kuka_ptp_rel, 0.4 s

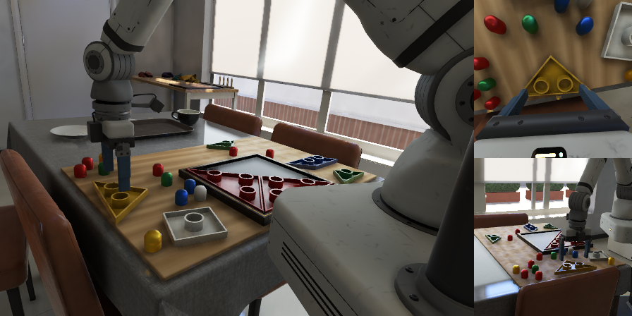R joints -50 45 97 0 38 123, 424 431 69, 0 -1 -100, -95 -30 0, 104. Torso joints 484. Camera -200 398 321, 89 -33 -32, -32 -94 9

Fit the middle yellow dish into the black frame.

PTP_REL {A1 0.05, A2 0.43, A3 0.01, A4 0.02, A5 -0.46, A6 -0.06}
